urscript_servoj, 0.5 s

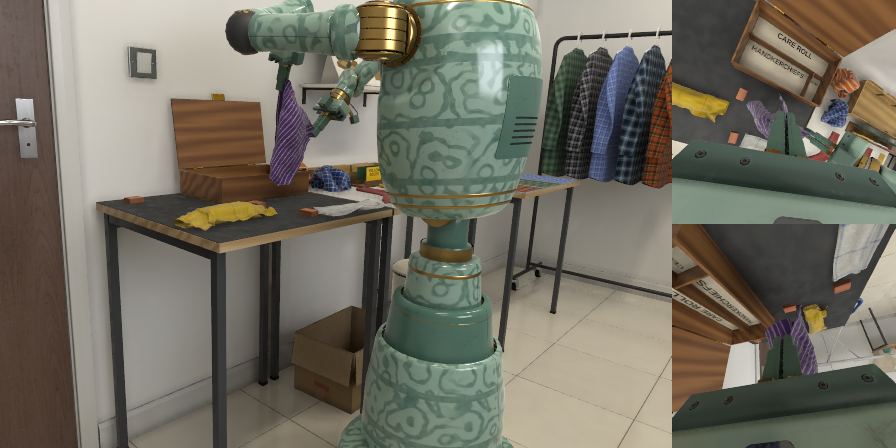R joints 123 24 -146 95 -3 28 79, 523 -73 1012, 11 67 -74, -99 12 -4, 2. L joints 95 21 -71 94 111 -118 -56, 542 50 1143, 37 -10 -92, 21 -96 19, 2. Torso joints 358. Base. Camera -597 1108 1094, 64 -74 -22, -75 -66 4
servoj([2.1453, 0.4273, -2.5542, 1.6583, -0.0440, 0.4902, 1.3798]) # right
rq_move(251) # right
servoj([1.6649, 0.3590, -1.2478, 1.6459, 1.9372, -2.0542, -0.9848]) # left
rq_move(251) # left
set_torso([0.358])
set_base([0.000, 0.000, 0.0000])

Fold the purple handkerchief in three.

servoj([2.2225, 0.4133, -2.5582, 1.6199, -0.3925, 0.6275, 1.6248]) # right
rq_move(248) # right
servoj([1.6958, 0.3511, -1.3005, 1.5763, 1.9867, -2.0315, -0.7146]) # left
rq_move(248) # left
set_torso([0.359])
set_base([0.000, 0.000, 0.0001])
